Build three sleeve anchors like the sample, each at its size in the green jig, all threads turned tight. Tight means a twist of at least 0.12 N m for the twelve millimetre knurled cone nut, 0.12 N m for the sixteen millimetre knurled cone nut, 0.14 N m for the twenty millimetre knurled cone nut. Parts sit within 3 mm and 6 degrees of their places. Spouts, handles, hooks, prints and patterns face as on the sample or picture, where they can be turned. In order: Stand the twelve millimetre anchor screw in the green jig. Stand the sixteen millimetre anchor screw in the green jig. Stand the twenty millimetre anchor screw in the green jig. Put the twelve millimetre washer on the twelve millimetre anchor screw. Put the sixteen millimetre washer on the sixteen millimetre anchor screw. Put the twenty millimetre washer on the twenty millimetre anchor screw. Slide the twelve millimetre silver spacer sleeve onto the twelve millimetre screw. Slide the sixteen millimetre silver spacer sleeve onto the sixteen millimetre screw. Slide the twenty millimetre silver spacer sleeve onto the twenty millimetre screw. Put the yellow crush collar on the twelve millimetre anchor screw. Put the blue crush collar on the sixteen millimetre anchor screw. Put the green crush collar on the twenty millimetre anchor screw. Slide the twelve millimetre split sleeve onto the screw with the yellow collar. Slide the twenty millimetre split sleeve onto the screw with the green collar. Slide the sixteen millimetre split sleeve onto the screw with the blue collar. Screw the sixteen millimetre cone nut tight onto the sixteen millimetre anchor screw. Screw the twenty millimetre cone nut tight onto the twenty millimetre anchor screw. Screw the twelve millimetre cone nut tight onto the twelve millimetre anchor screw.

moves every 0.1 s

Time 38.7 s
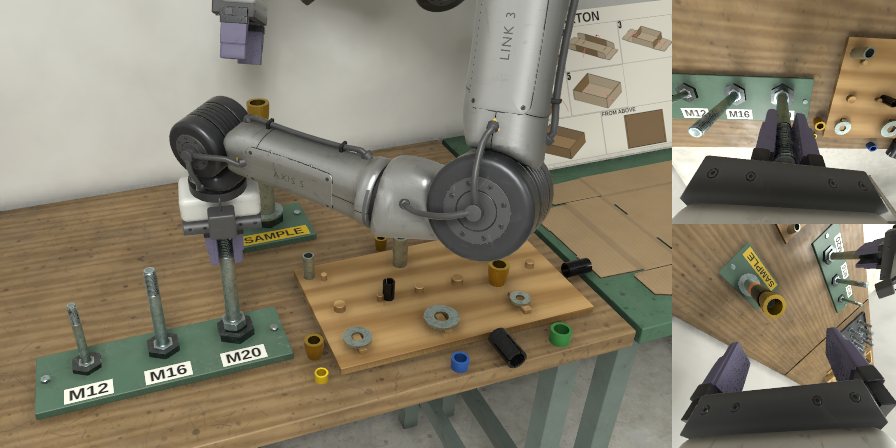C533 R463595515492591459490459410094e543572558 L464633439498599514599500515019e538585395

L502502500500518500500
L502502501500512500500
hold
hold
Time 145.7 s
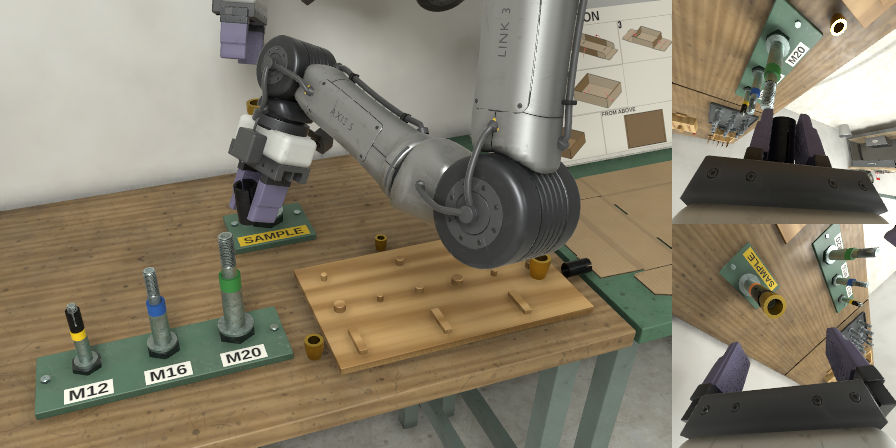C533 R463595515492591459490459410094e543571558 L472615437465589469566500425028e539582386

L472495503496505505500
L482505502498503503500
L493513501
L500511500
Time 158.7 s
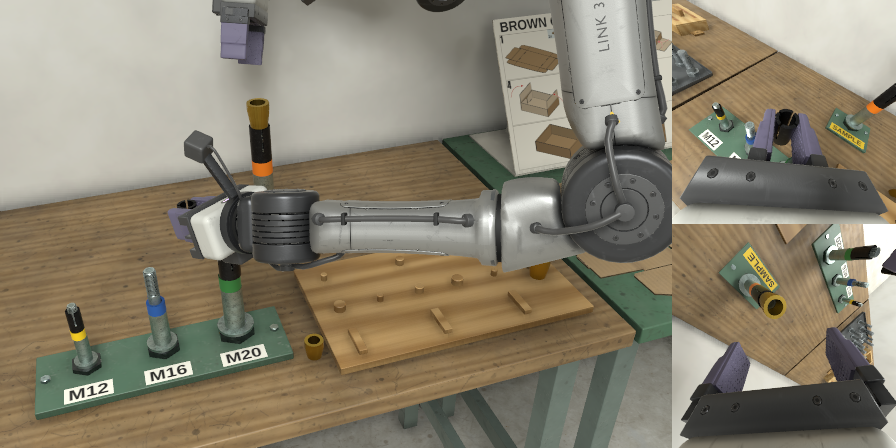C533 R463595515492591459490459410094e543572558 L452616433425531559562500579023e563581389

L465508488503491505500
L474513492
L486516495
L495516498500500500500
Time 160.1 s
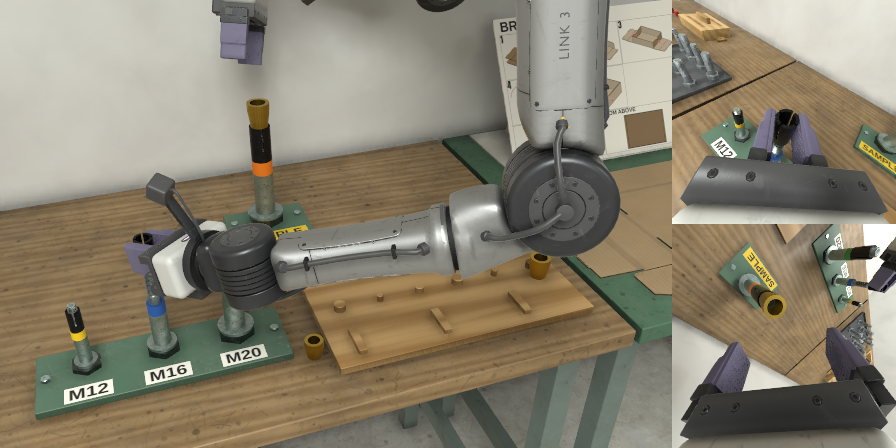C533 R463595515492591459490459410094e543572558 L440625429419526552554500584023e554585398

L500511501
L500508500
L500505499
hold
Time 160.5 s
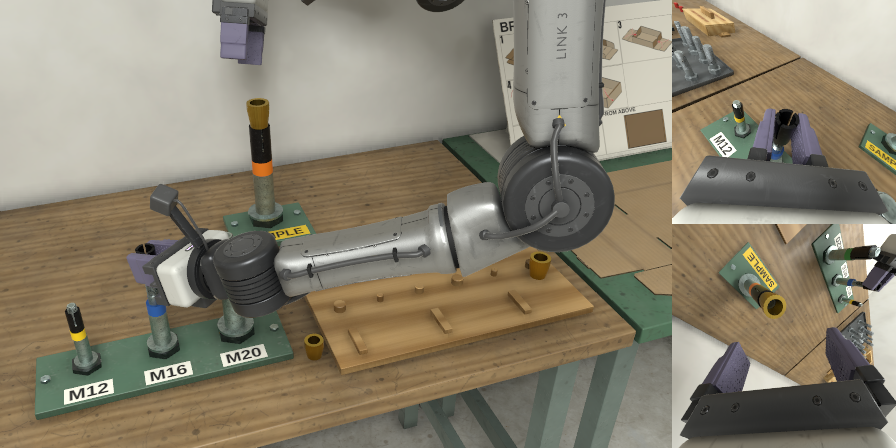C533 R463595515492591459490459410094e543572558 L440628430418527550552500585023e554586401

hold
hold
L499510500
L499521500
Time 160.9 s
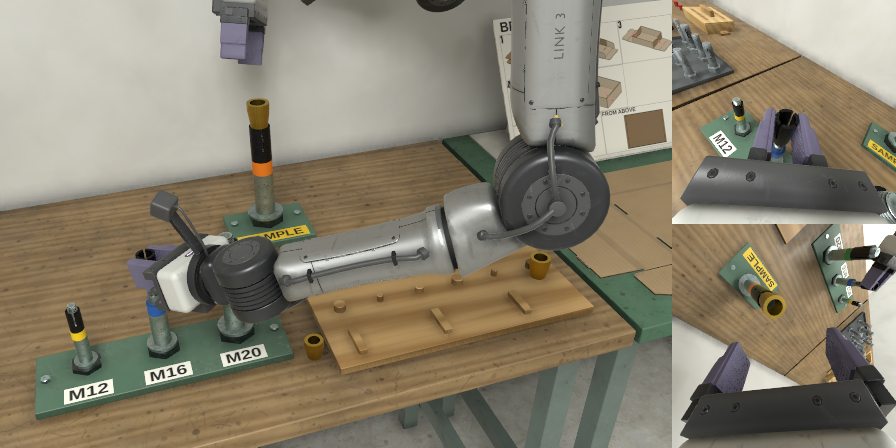C533 R463595515492591459490459410094e543572558 L440632429418527550552500585023e553586403

L500525501
L501523500500500500511
L500514500
L500505500
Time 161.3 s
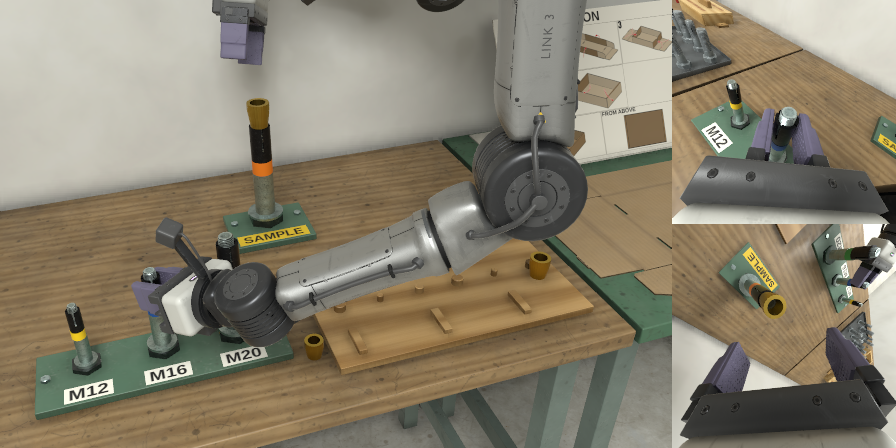C533 R463595515492591459490459410094e543572558 L440639430418527550552500585030e549588409

L500501500
hold
hold
hold
L509497494
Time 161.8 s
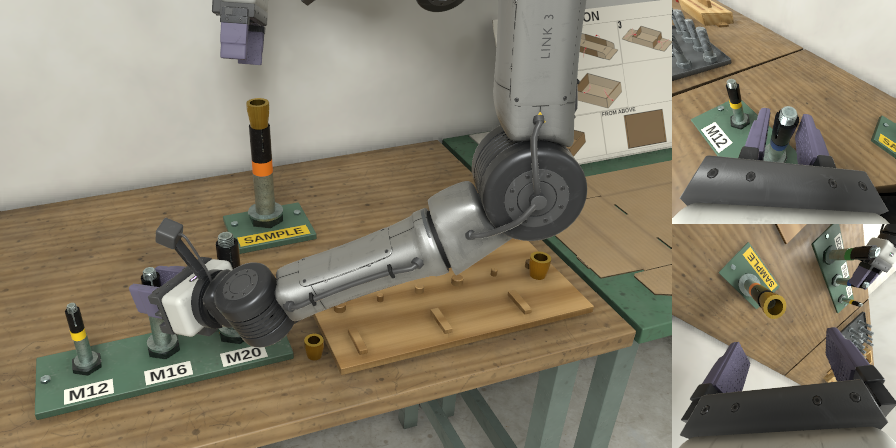C533 R463595515492591459490459410094e543572558 L440639430418527550552500585034e549588409

L519494488
L532492483
L538490482500500499500
L537494487498501496500
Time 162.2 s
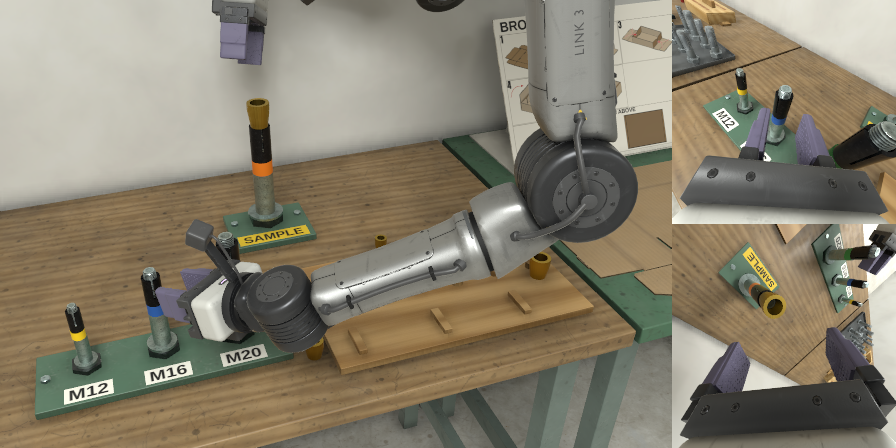C533 R463595515492591459490458410094e543572558 L452636424418528550552500585034e562585404

L530499494496503493506
L522502499493505490500
L517504501491505487500
L515504502490506486500
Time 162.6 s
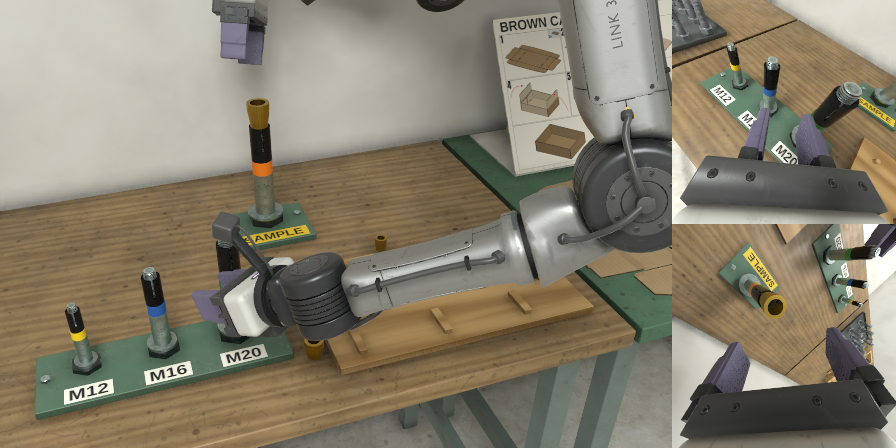C533 R463595515492591459490458410094e543572558 L463637422426544551557500582039e569580390

L515504504490506486500e498490474
L515505504490506486500
L515506504489506486500
L514506503488506487500
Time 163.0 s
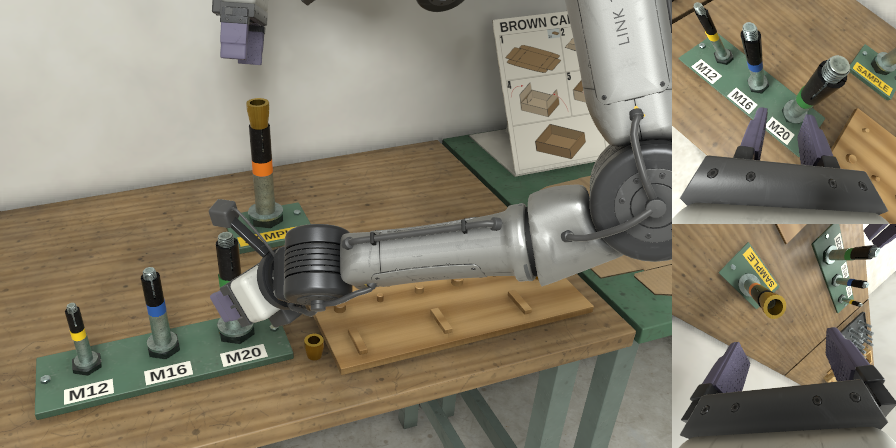C533 R463595515492591459490459410094e543571558 L469639424443566549565500576040e570578385

L514506503488505487500
L514505503488505487500
L515505503488506488500
L515505503488506488500
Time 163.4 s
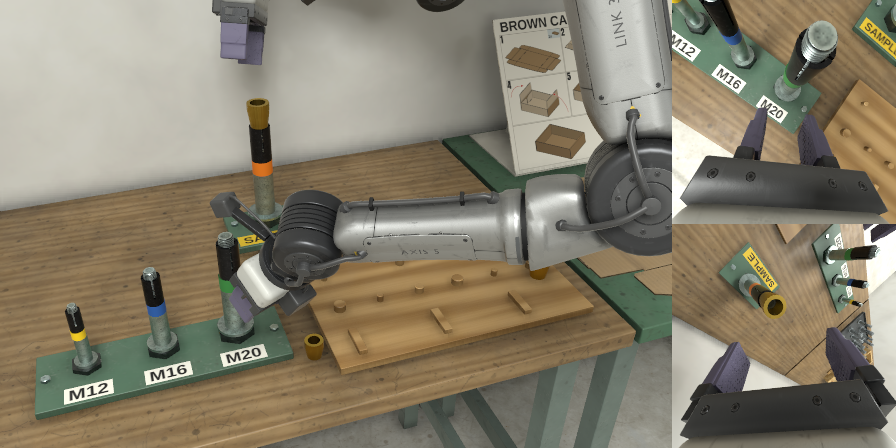C533 R463595515492591459490459410094e543571558 L476641425460583539571500571040e570579389

L515504502487506488500
L515504503487506488500e492503501
L515504503487506488500
L514504502486506489500
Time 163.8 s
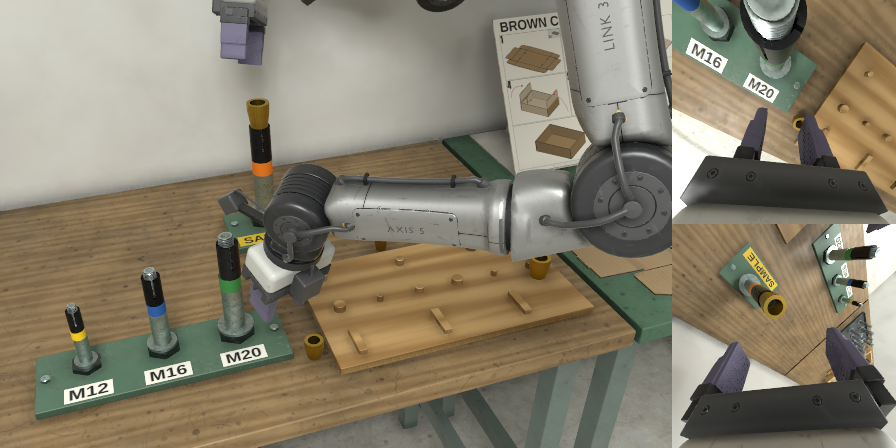C533 R463595515492591459490459410094e543572558 L482643426479595525577500564040e567580390

L515504502486506489500
L514505502486506489500
L514506502487506490500
L515513503490504493500
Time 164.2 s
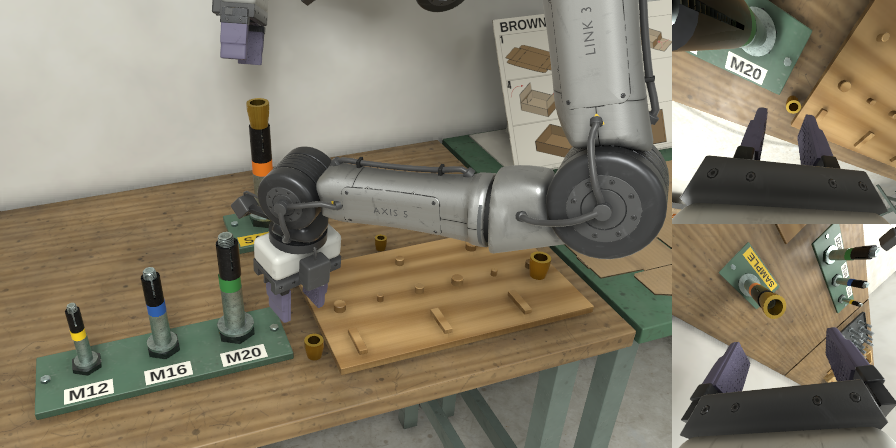C533 R463595515492591459490459410094e543572558 L487644427494600508582500558040e564582393

L515520504494502496500e500501505
L510523503497501498500e499501503
L504520501
L501512500
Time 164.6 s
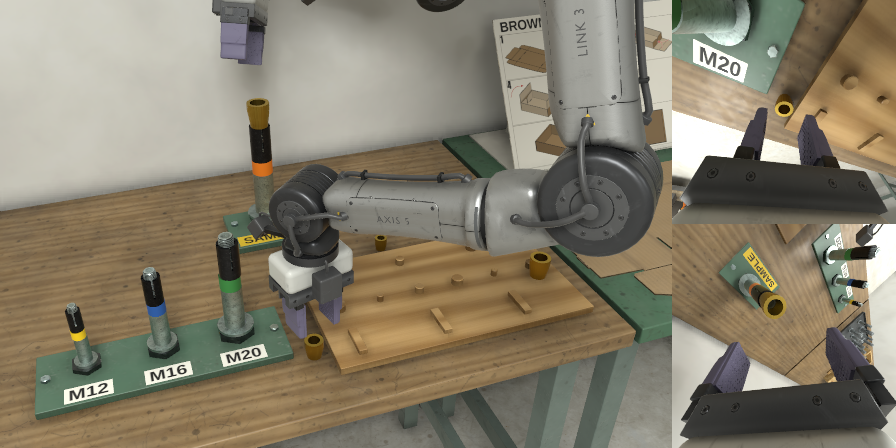C533 R463595515492591459490459410094e543571558 L492654428500600499583500555040e563583395

L500505500
hold
hold
L500500501
hold
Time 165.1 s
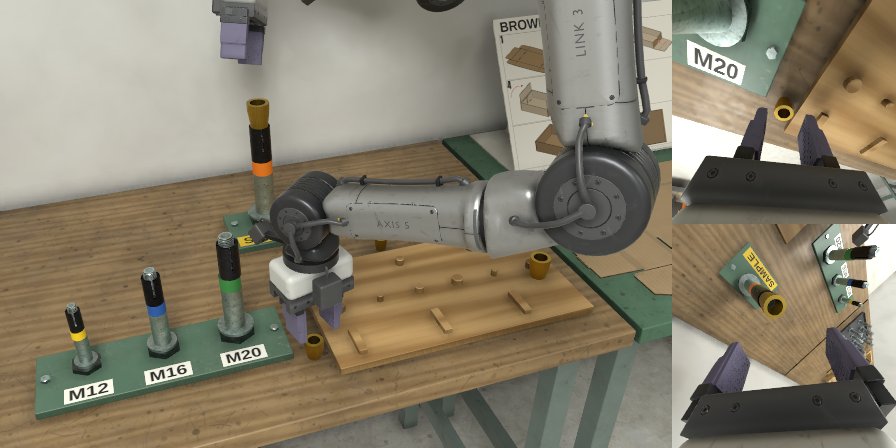C533 R463595515492591459490459410094e543571558 L493655428500600500583500555040e563583395

hold
hold
L500508500
L501516500
L501518500
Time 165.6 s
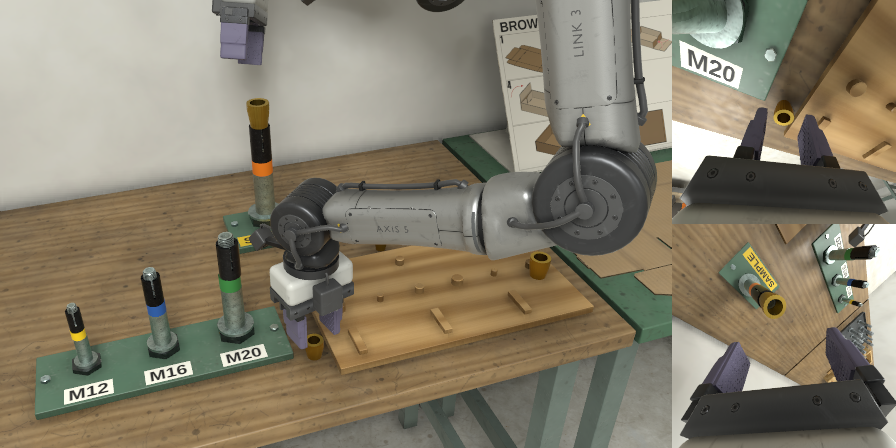C533 R463595515492591459490459410094e543571558 L493658428500600500583500555040e562583396

L500516500
L500510499
hold
hold
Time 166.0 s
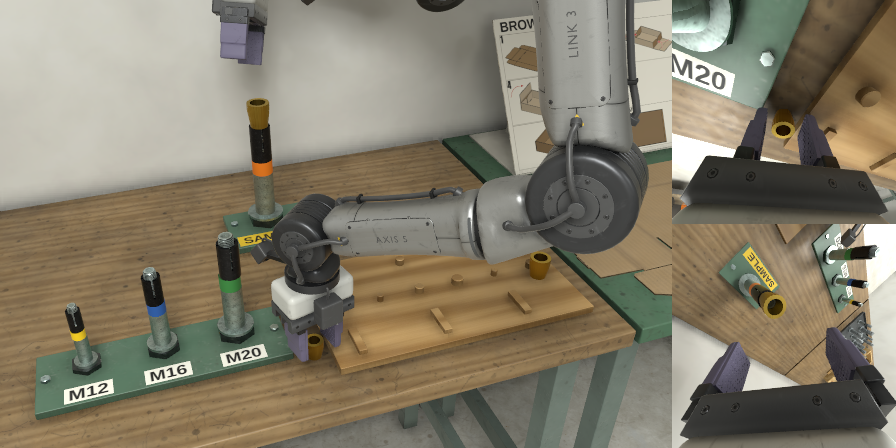C533 R463595515492591459490459410094e543571558 L493663428500600500583500555040e561584397

L500500500500500500476
hold
hold
hold
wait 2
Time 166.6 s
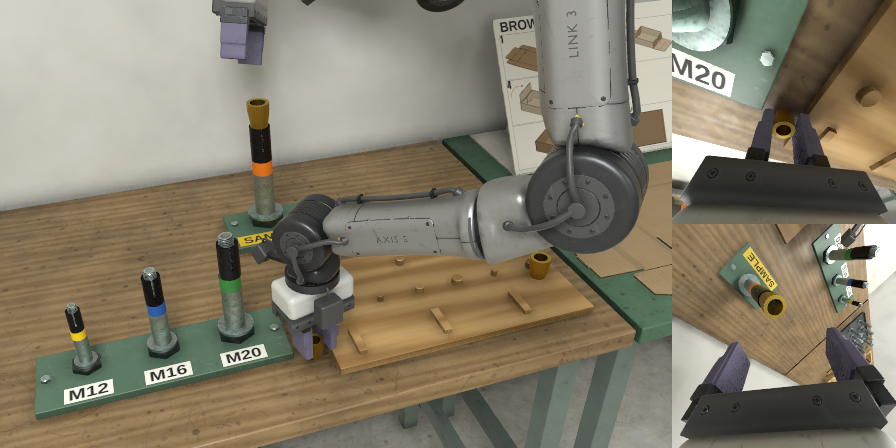C533 R463595515492591459490459410094e543571558 L493663428500600500583500555024e561584397

hold
hold
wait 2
L500489500500500500490
L499477500e505497492
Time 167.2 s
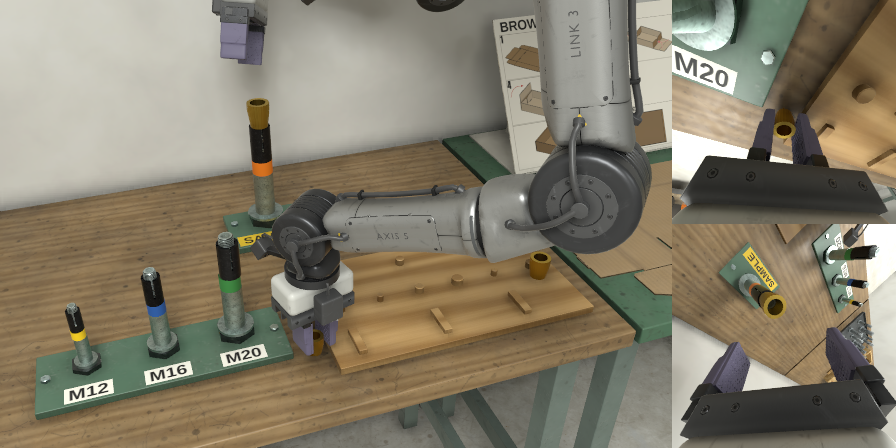C533 R463595515492591459490459410094e543571558 L493660428500600500583500555024e562584397

L497463498e505496488
L493454495e503496488
L482455490e492498488
L470462484e479500488
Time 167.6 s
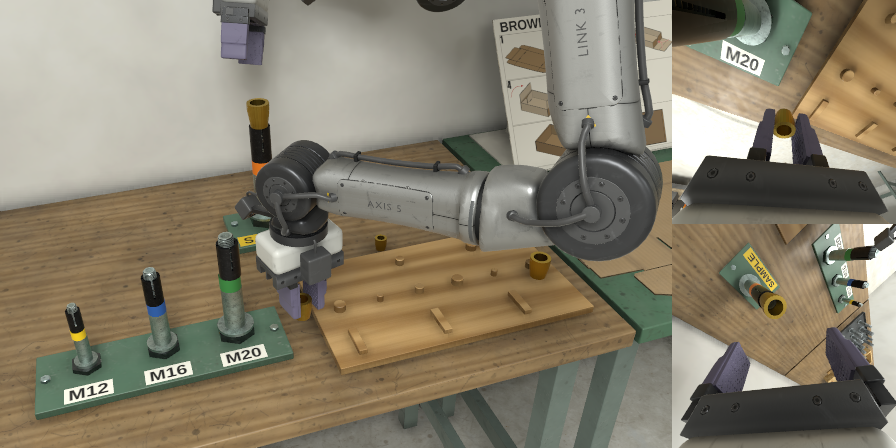C533 R463595515492591459490459410094e543572558 L488642425500600500583500555024e562582392

L460470480e469502489
L455477480e463502492
L452480486e458502497
L451479495e455502502
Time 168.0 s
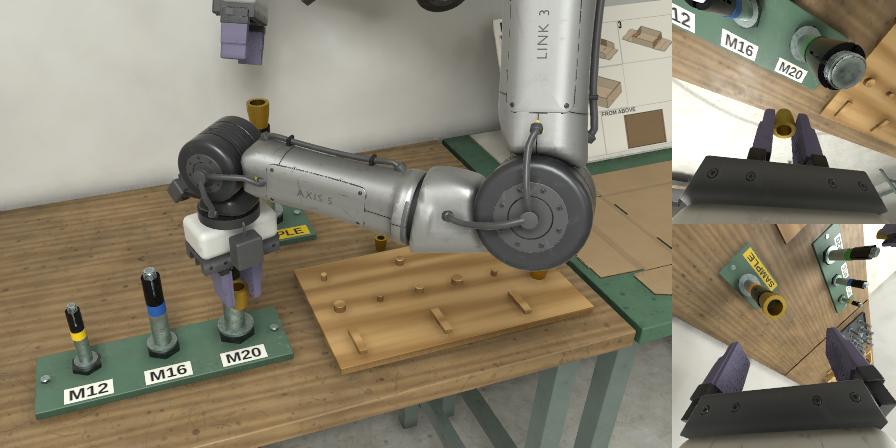C533 R463595515492591459490459410094e543571558 L471633418500600500583500555024e546583389

L451479506e454502509
L453480514e453501515
L455481521e454499520
L459483523e458498521
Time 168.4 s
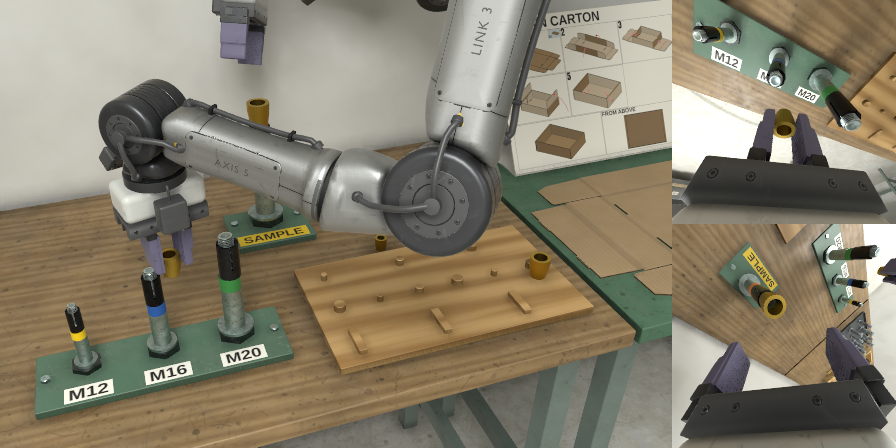C533 R463595515492591459490459410094e543571558 L448623424500600500583500555024e526583394

L470494519
L483505511
L494507504
hold
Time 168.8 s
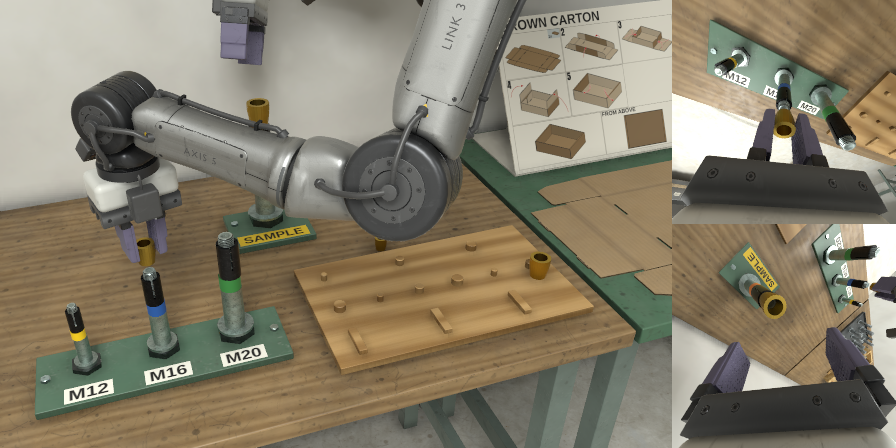C533 R463595515492591459490459410094e543572558 L441624429500600500583500555024e517583400

hold
hold
L500504500
L500509501
L500510501
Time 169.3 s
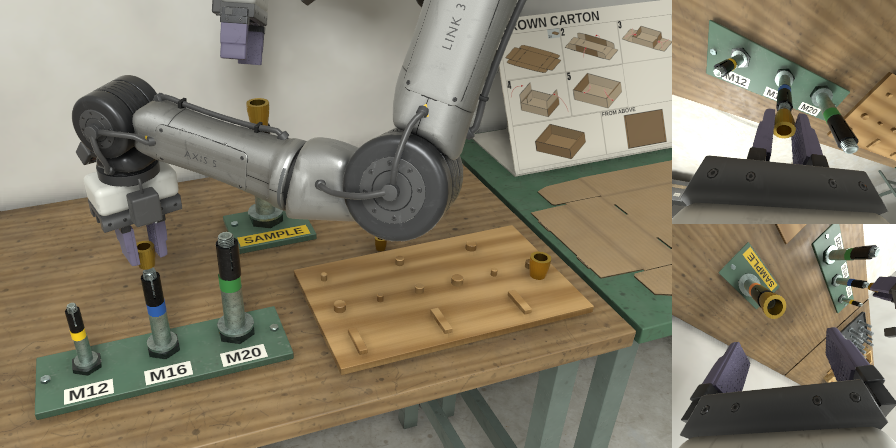C533 R463595515492591459490459410094e543572558 L441626429500600500583500555024e518583400

L500508500500503500500
L500504500500522500500
L500502499500541500500
L500502499500551500500e486487470
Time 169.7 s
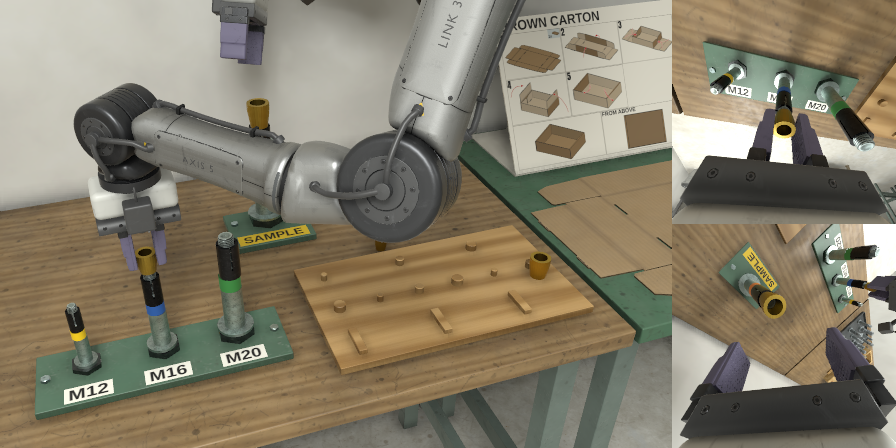C533 R463595515492591459490459410094e543571558 L441627429500600500596500527024e516581396

L500502500500553500500
L500502500500553500500
L501502500500553501500
L501502500500553501500
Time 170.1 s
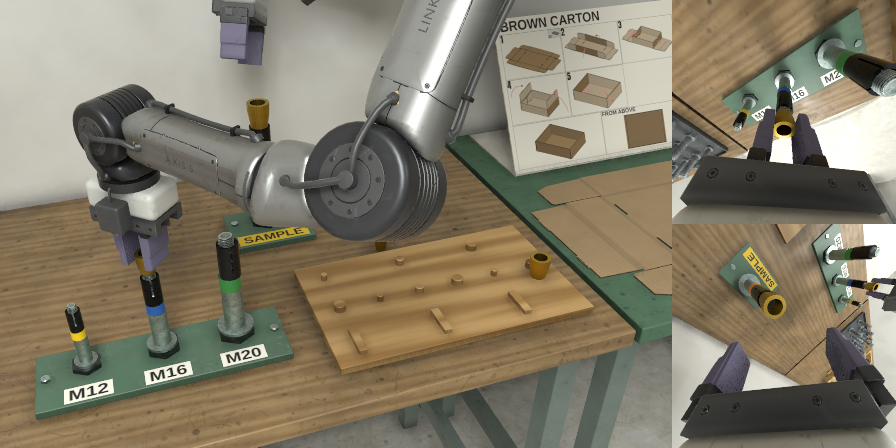C533 R463595515492591459490459410094e543571558 L441627429500600500588500452024e509575384

L500502500500553500500
L500502500500553500500
L501502500500553500500
L501502500500553500500
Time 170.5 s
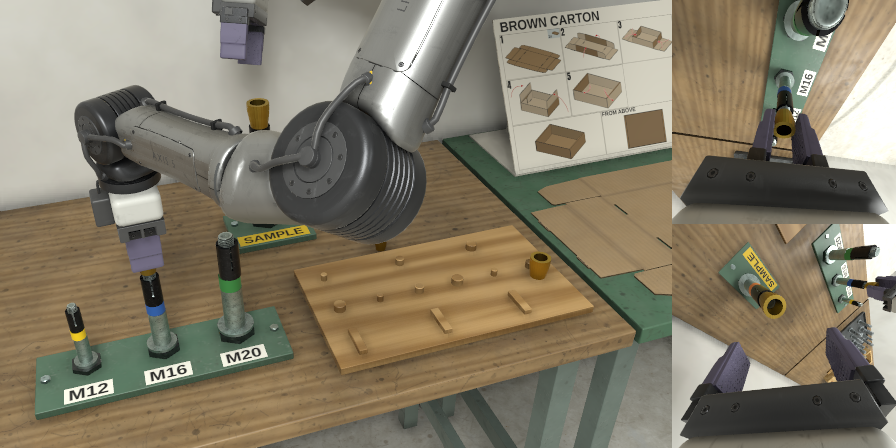C533 R463595515492591459490459410094e543572558 L441628429500600500537500407024e503568377

L501502500500553500500
L501502500500553500500
L501502500500553500500
L500502500500553500500
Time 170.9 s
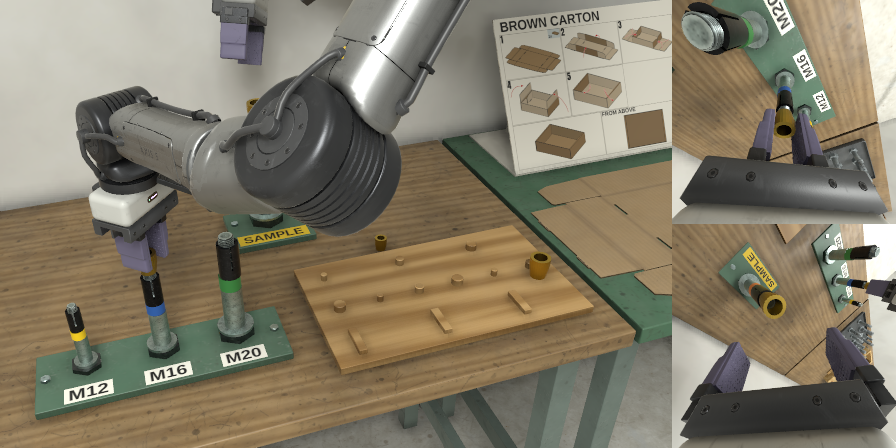C533 R463595515492591459490459410094e543571558 L441628429500600500452500412024e497562372

L500502500500553500500
L501502500500553501500
L501502500500553501500
L500502499499553501500
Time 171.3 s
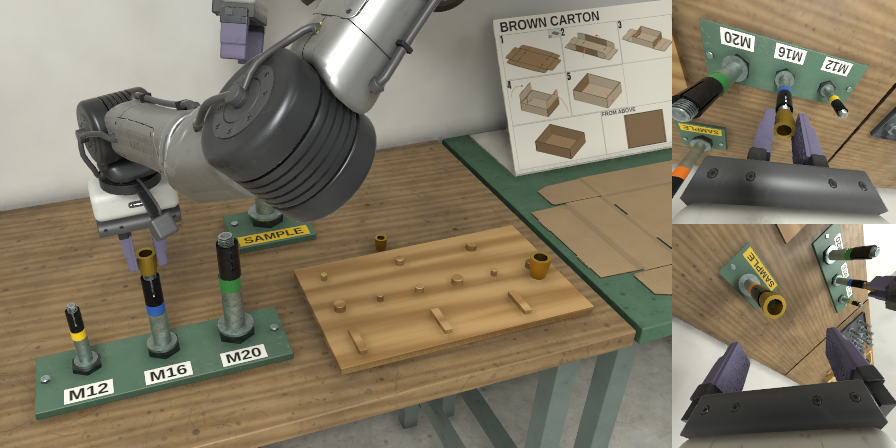C533 R463595515492591459490459410094e543571558 L441628429500600501404501472024e492556370

L500502500499553501500
L500502500500553501500
L500502500500553500500
L500502500500553500500
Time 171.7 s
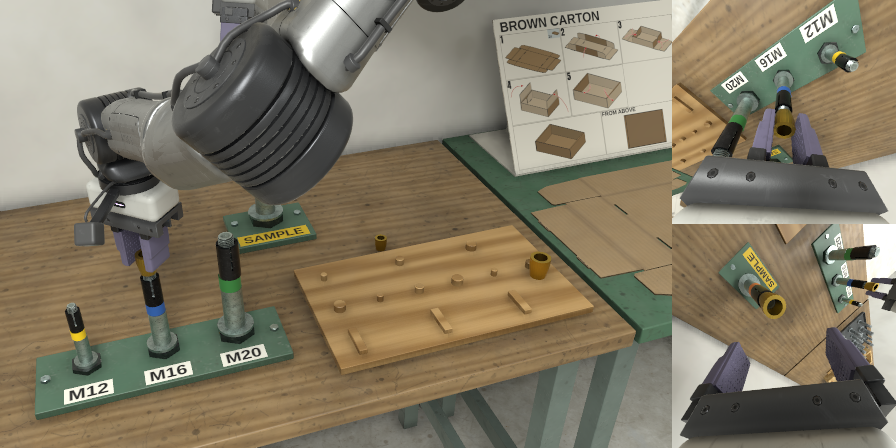C533 R463595515492591459490459410094e543571558 L441628429501600500412500548024e488551369

L501502500500553501500
L501502500500553501500
L500502500500553501500
L500501500500553500500
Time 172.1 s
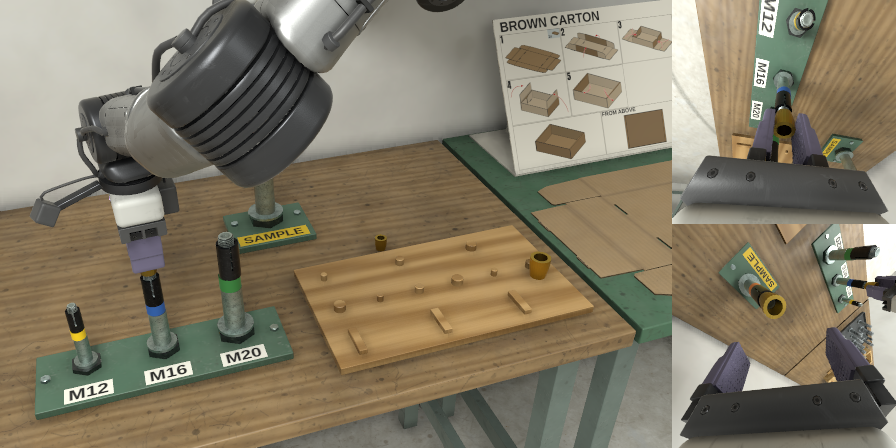C533 R463595515492591459490459410094e543571558 L441628429500600500471500596024e484547368

L500501500500549500511
L500501500500531500500
hold
L501502500
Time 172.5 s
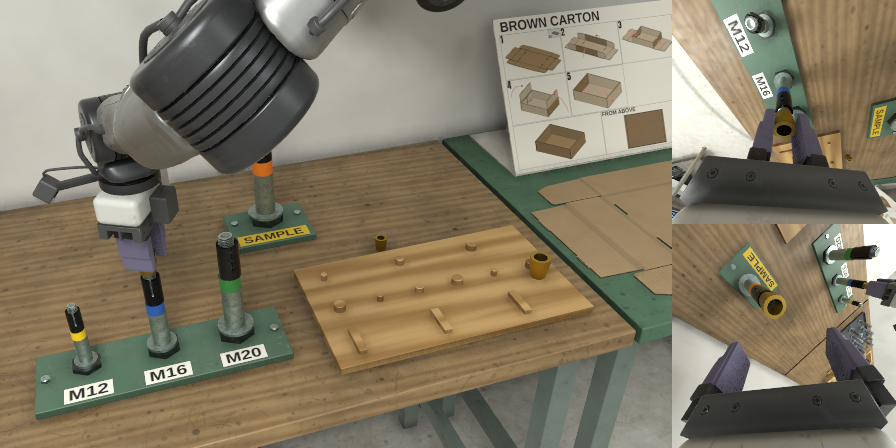C533 R463595515492591459490459410094e543572558 L441628429501600500518500598024e482545368

L501502500500500501500
hold
hold
hold
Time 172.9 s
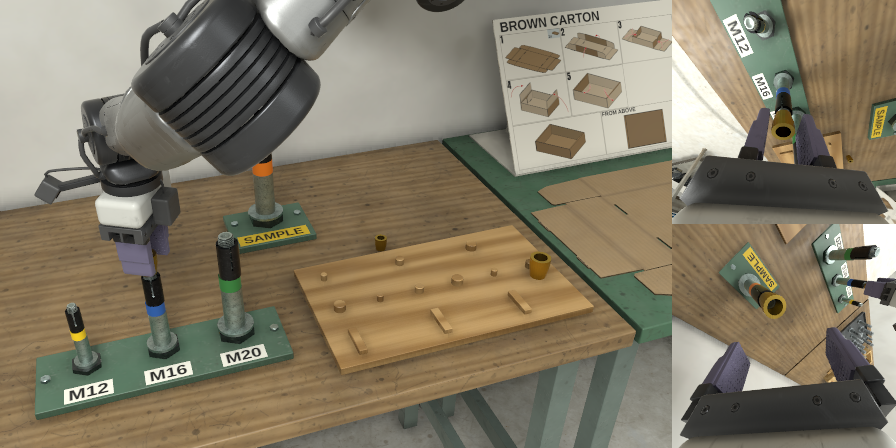C533 R463595515492591459490459410094e543571558 L441628429500600500518500598035e482545368

L500500500500477500500
L500500500500454500500
L500500500500445499500
L500500500500444500500
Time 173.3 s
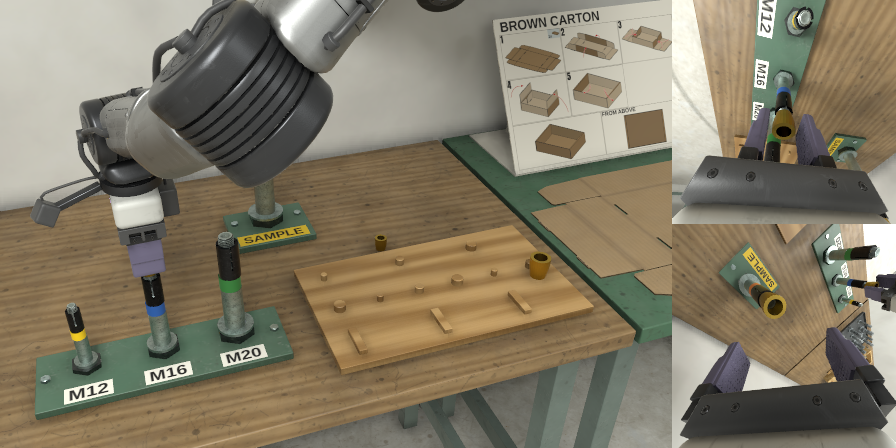C533 R463595515492591459490459410094e543571558 L441628429500600500456500590035e485548368

L500500500500445500500
L500500500500445500500
L500500500500445500500
L500500501500444500500
